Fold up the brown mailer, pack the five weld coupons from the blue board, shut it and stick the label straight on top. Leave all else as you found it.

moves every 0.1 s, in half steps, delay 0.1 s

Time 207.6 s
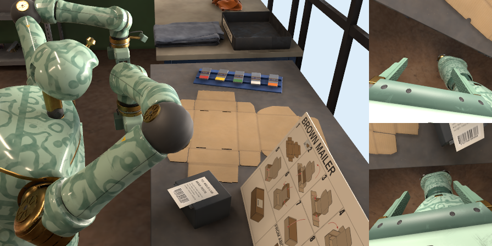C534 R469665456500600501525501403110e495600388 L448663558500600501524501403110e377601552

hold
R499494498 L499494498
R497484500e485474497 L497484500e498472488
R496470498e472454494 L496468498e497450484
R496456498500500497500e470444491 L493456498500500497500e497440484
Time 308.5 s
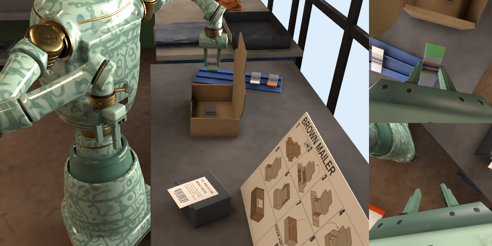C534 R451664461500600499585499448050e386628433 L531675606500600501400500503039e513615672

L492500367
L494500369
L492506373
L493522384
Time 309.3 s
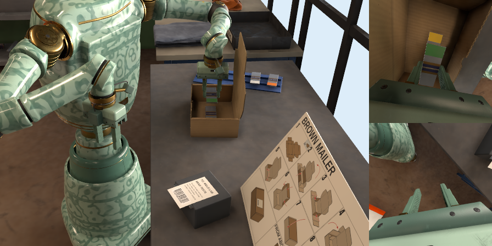C534 R451664461500600499585499448050e387628433 L529685560500600501400500503039e537628631

L500562490497500500511
L500534500
hold
hold
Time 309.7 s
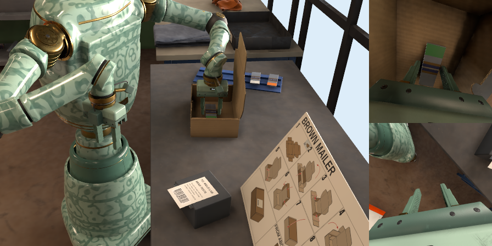C534 R451664461500600499585499448050e387628433 L529698556500600500400500503050e535636627

L500492503
L501448507
L500404516
L499396534
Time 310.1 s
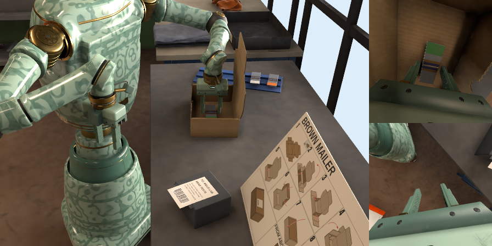C534 R451664461500600499585499448050e387628433 L530691557500600499400500502050e537630630

L501416556503500500500
L504452587
L504478613
L503492627
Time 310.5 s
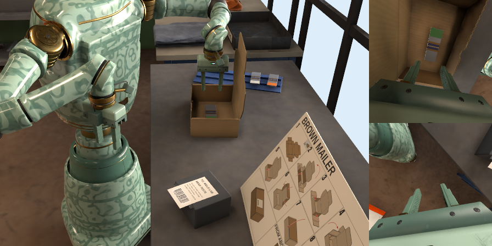C534 R451664461500600499585499448050e386628433 L530677568501600500400501502050e535623640

L504496628
L504496628
L507496626
L516496618500502500500
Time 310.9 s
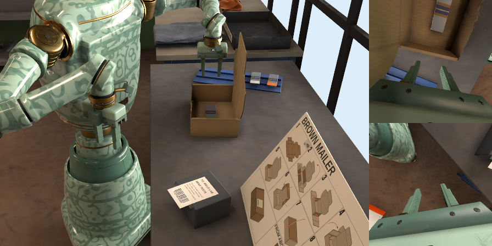C534 R451664461501600499585499448050e386628433 L531675594501600500400501503050e520617666

L530498604500504500500
L548498585501504502500
L564498569503506500500
L584498550502508499500
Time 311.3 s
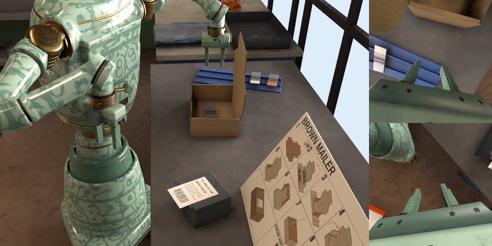C534 R451664461501600499585499448050e386628433 L538675618500600500400500505050e502610680

L601500536502510499500
L615500525502512499500
L624500516500512497500
L624502510500512497500
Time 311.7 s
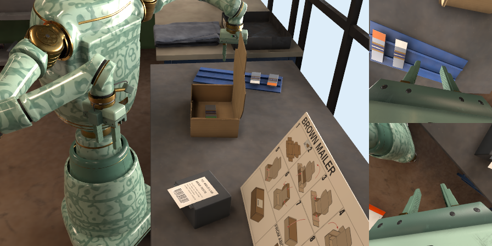C534 R451664461501600499585499448050e386628433 L560675626499600500401499513050e510613674

L620508508500512497500
L586540505500510497500
L547568501e528522467
L518554500500502497500e515510483
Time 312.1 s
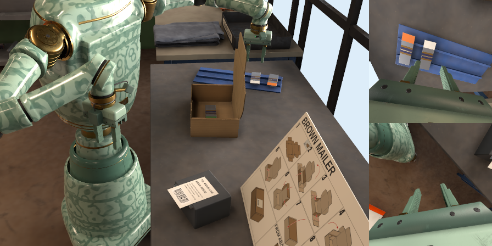C534 R451664461500600499585499448050e386628433 L580679628499600500402499521050e519618666

L506522501
L502502499
hold
L499504498
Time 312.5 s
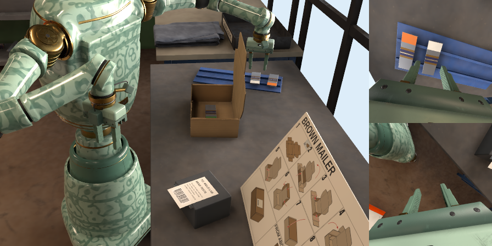C534 R451664461500600499585499448050e386628433 L583685628500600500402500522050e521619664

L497532500
L496560501
L496560501
L497544500
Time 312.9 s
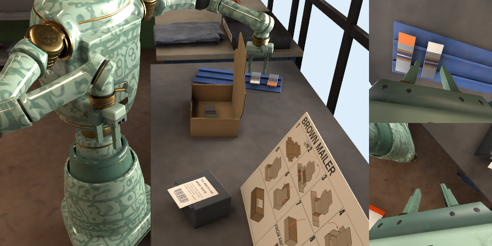C534 R451664461500600499585499448050e386628433 L583692628500600500402500521050e521621663

L497520500
hold
hold
L500500500500500500460
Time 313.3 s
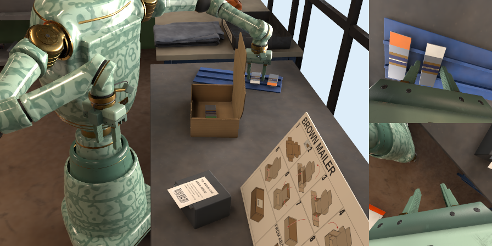C534 R451664461500600499585499448050e386628433 L582698628500600500402500522050e522623662

L500500500500500500460
L500500500500500500490
L500500500500500500490
L500496500500500500490
L500480500
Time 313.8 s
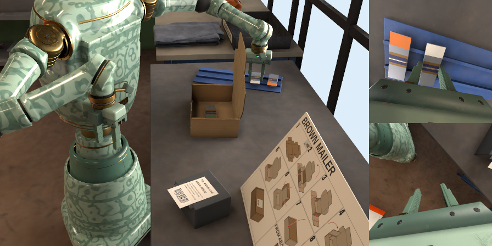C534 R451664461500600499585499448050e386628433 L582698628500600500402500522039e522623662

L500462500
L498454501
L498454501
L500470500
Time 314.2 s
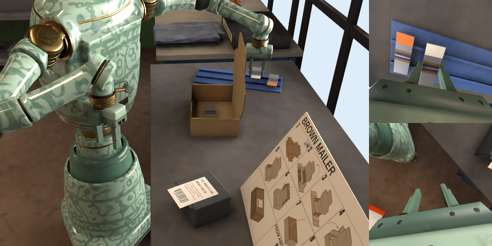C534 R451664461500600499585499448050e386628433 L582691628500600500402500522039e521621663

hold
hold
L492452499
L476410499500498500500
